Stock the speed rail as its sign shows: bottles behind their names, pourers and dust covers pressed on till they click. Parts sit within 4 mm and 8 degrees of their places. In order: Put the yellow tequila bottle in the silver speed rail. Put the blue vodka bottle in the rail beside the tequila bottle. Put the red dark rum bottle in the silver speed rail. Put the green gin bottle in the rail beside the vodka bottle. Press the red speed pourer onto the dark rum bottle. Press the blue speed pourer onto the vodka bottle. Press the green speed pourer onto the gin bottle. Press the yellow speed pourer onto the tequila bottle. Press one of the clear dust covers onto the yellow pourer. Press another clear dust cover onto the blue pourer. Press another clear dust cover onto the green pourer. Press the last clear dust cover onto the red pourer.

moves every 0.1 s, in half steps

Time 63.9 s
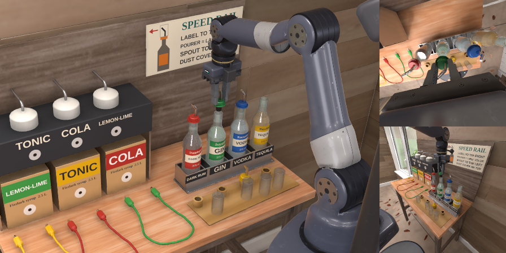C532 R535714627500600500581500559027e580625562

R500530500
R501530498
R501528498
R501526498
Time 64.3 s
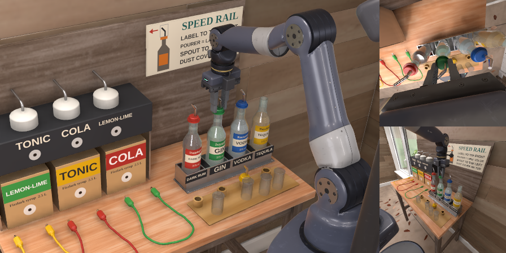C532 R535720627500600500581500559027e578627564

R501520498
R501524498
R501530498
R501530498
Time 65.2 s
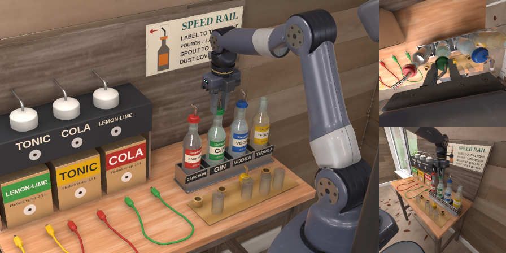C532 R535721628499600501581500558028e578627564

R501534498
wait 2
R501524498
R501514498
R501502498
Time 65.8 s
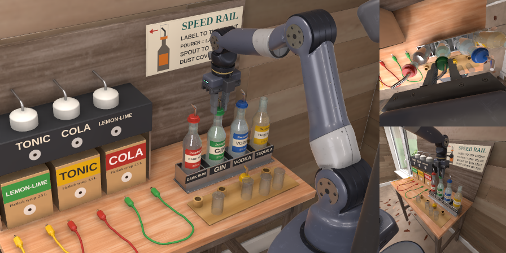C532 R535721628499600501581500558028e578627564

R501494498
R501492498
hold
R501492498
hold
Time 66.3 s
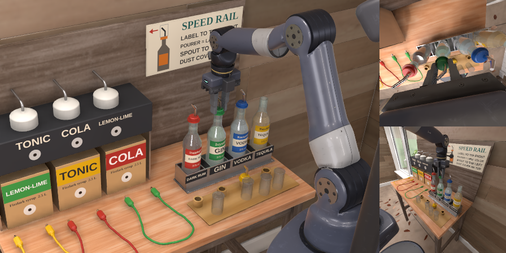C532 R535721627500600500581500558028e578627564

R501494498500500500516
R501496498
R501500498
hold
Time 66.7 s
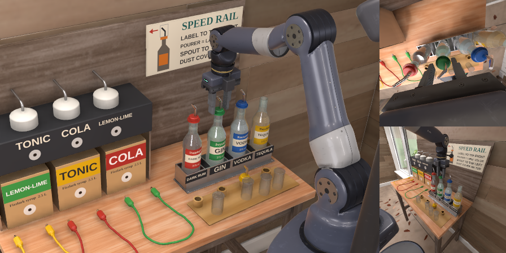C532 R535721627500600500581500558044e578627564

hold
hold
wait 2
R501484498
R501464498
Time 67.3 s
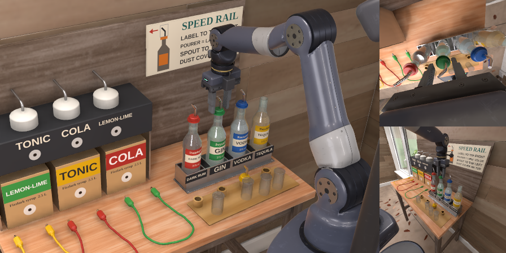C532 R535719627500600500581500558044e578626563

R501438498
R504422498
R507432495
R513458490
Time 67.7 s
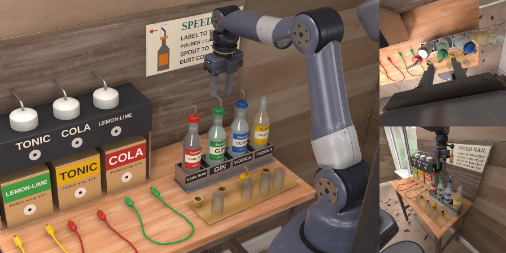C532 R535705627500600500581500558044e581624560

R527496481
R544528470500502500500
R560552457
R568568451500502500500
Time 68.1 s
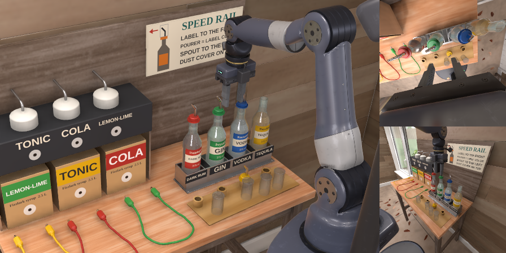C532 R546712620500600500582500557044e586620554

R566584454500504500500
R555596463
R540606471500502500500
R528610479500502500500
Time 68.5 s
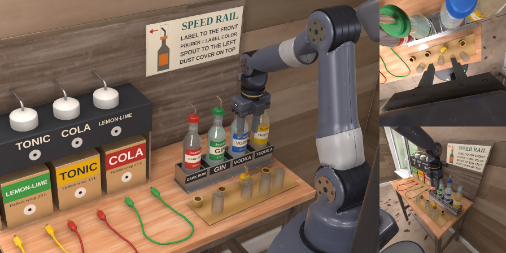C532 R557734612500600500583500556044e589620554

R518610489500502500500
R508600494500502500500
R503572497500502500500
R501542498
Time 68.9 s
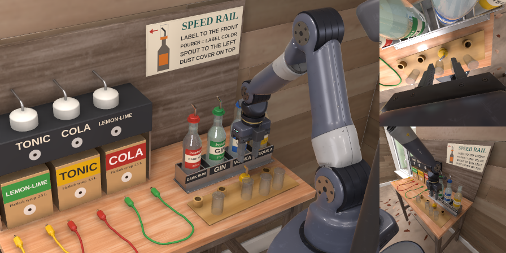C532 R559753611500600500584500554044e583626565

R502520501
hold
R500500500
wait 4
R501510498
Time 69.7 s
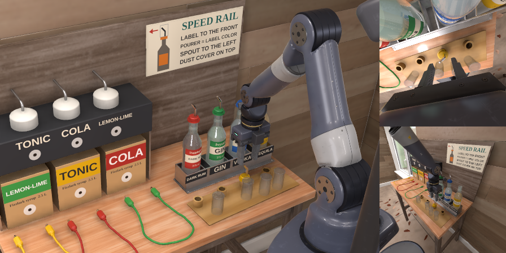C532 R558755611500600500584500554044e582627567

R501522498500500500497
R502536501
R502546501
R500548500
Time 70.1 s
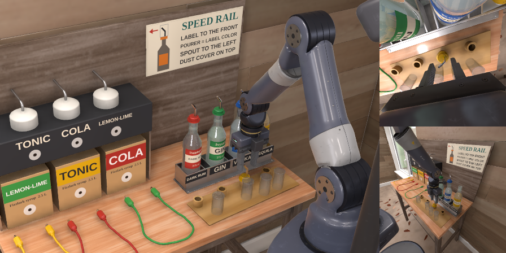C532 R559762611500600500584500554041e580631572

R501542498
R501532498
R501522498
hold
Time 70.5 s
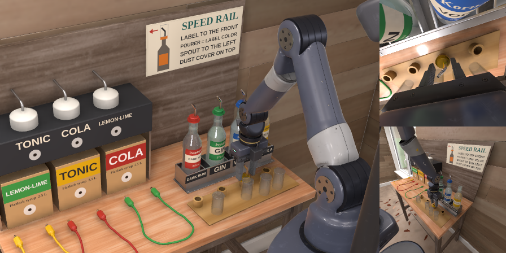C532 R559769611500600500584500554041e577635577

R500502500
R500498500500500500460
hold
hold
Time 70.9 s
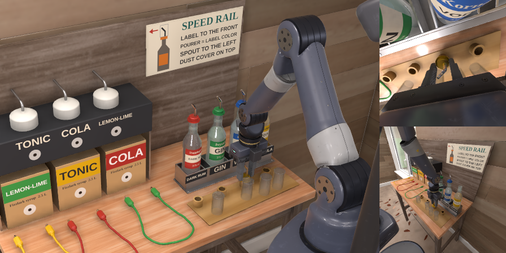C532 R559770611500600500584500554029e577635577

R501500498
hold
hold
R501484498
R501466498
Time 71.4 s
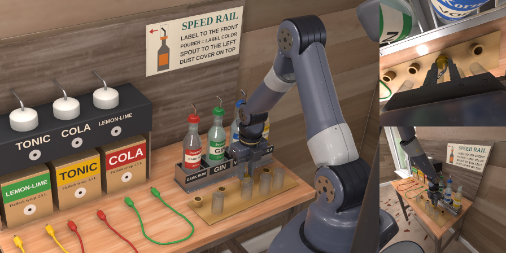C532 R559769611500600500584500554027e577635576

R502436501
R503410503500502500500
R507394511
R510388522500502500500
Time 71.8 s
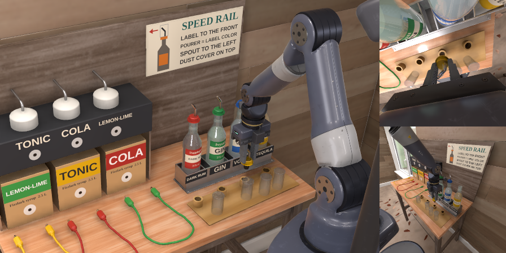C532 R559751612500600500584500554027e584626565

R516392537
R518398550500502500500
R524408565
R529418574500502500500
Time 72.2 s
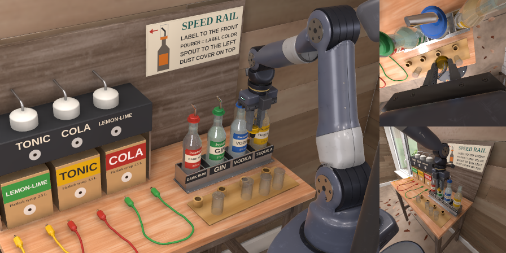C532 R562731621499600500585500553027e590621559

R532428583
R534434590501502498500
R533442588
R529448580500502500500
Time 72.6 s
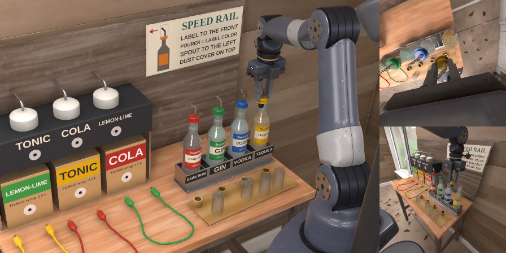C532 R569714642500600500586500552027e592624566

R523462559500502500500
R514480539
R507500519
R503512505
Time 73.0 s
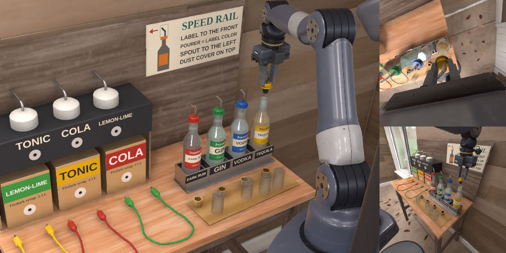C532 R572709652500600500586500551027e593628572

R500512500
R500506497
R500502497
hold
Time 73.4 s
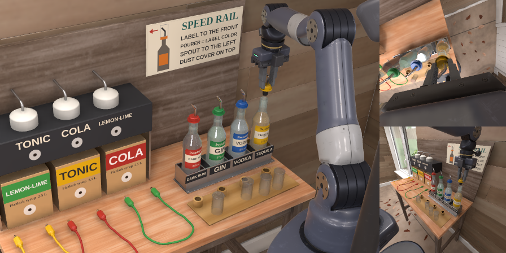C532 R572711652500600500586500551027e593628573

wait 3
R499510502
R497522503500502500500
R499530502
R500530500
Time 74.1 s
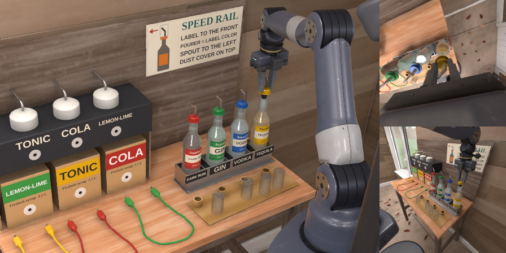C532 R572715652500600500587500550027e592629574

R501530498
R501528498
R501524498
R501522498
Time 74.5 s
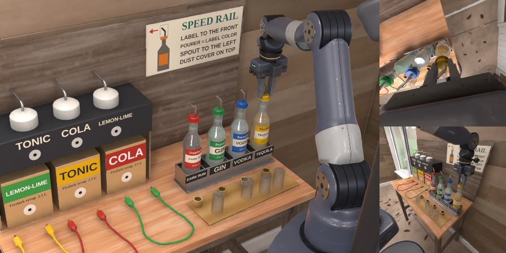C532 R572720652500600501587500550027e592630576

R500530500
R500536500
hold
R501530498
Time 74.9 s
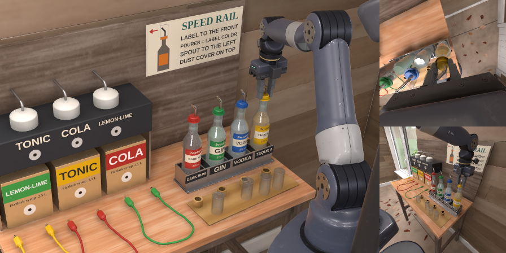C532 R572721652499600501587500550028e592630576

hold
hold
R501518498
R501510498
R501502498
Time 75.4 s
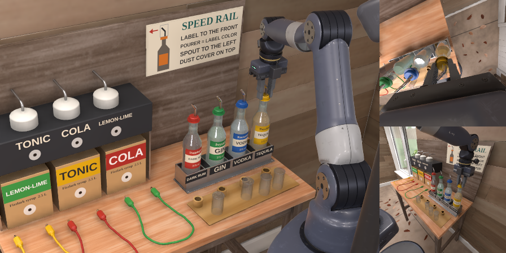C532 R572721652499600500587500550027e592631576

R501494498
R501492498
hold
hold
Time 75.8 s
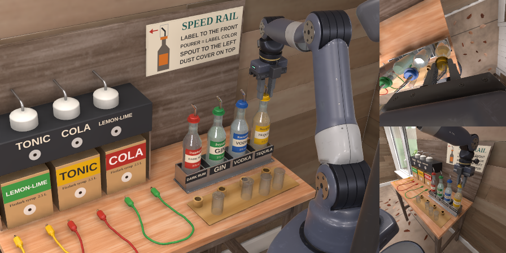C532 R572721652500600500587500550027e592631576

hold
R500496497500500500517
R500498497
hold
hold
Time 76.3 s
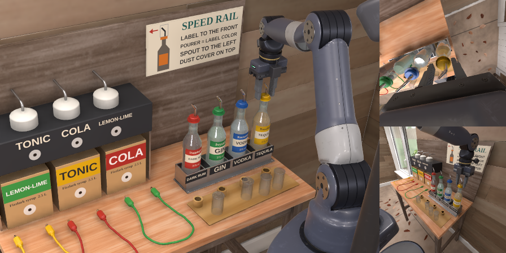C532 R572721652500600500587500550044e592630576

hold
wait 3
R501486498
R501466498
R501440498
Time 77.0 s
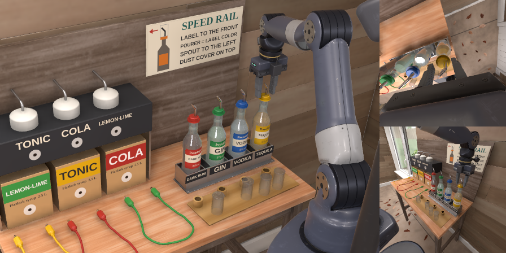C532 R572718652500600500587500550044e592630575

R501424498
R502434494500504500500
R505458488500508500500
R508494475500512500500
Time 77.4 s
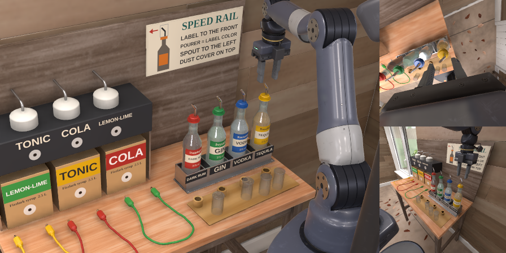C532 R572705651500600500588500548044e593627571

R511526459500516500503
R517556443500520500500
R520574430500522500500
R522582424500524500500
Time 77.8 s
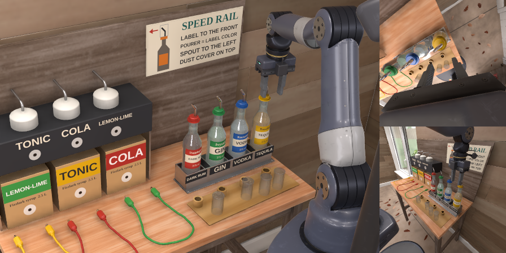C532 R575713642500600500593500537047e595623564

R522582424500524500500
R522584422500524500500
R522586422500524500504
R522586424500526500500
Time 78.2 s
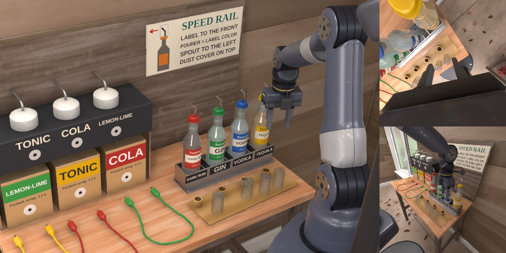C532 R581734623500600500599500517050e596621560

R520588430499526502500
R515592445499524502500
R510588467500522500500
R505566485
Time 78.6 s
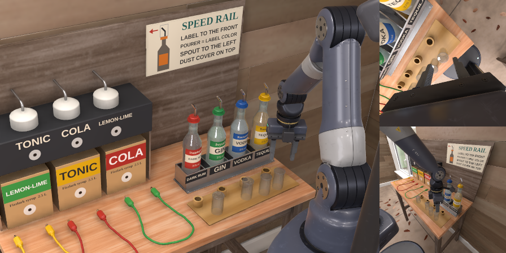C532 R584751612500600500600500500051e595624566

R501540496500504500500
R501518498
R501508498
hold
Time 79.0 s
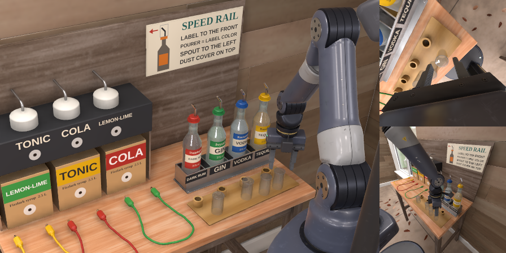C532 R585759610500600500600500496051e594627571

hold
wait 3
R499510502
R499524502500500500496
R499538502
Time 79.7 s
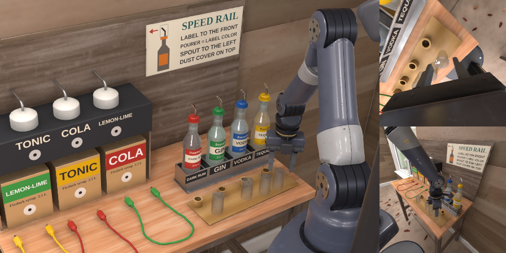C532 R585762611500600500600500496049e594628573

R499544502
R500536500
R500522500
R501510498
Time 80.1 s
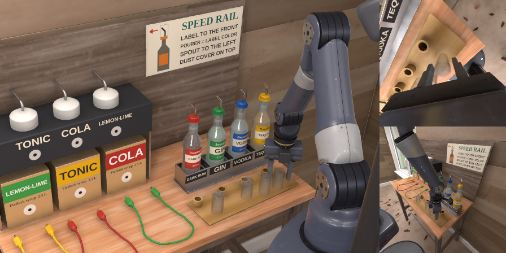C532 R584770611500600500600500496047e592633579

hold
hold
R500498500500500500482
hold
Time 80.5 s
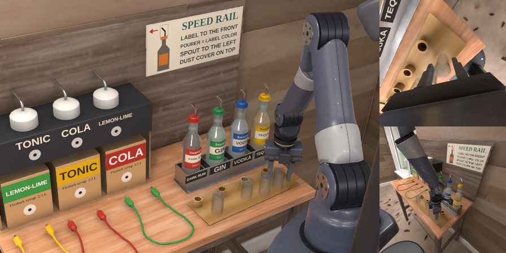C532 R584770611500600500600500496044e592633580

hold
hold
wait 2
R498484499500500500490
R501464498
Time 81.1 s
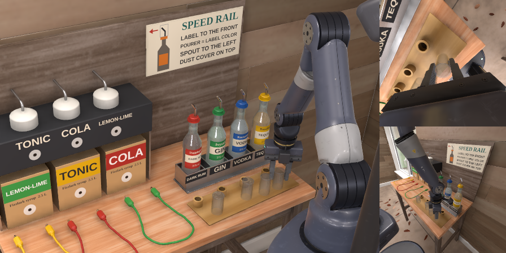C532 R584770611500600500600500496035e592632579

R501432498
R500404500
R499386502
R500380506
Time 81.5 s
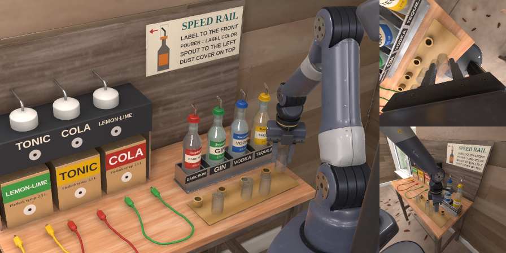C532 R584750611500600500600500496035e596622563

R497378513
R494378519
R492382528
R490388539
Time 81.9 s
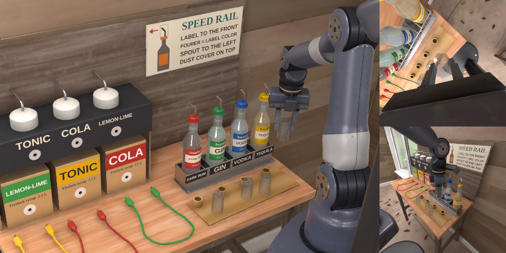C532 R583724615500600500600500496035e599617548

R485394555
R480404570
R476422587
R474436599
